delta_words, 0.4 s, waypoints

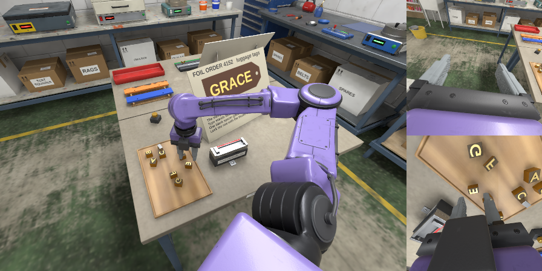R -54 520 412, -1 100 -1, -99 -1 16, 38. L -499 222 -97, -50 34 80, 86 12 49, 94. Base. Head -50 46. Camera 1458, 0 71 70, 100 0 0

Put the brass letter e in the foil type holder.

R down 38 tipaway 0 L right 0 B500500500
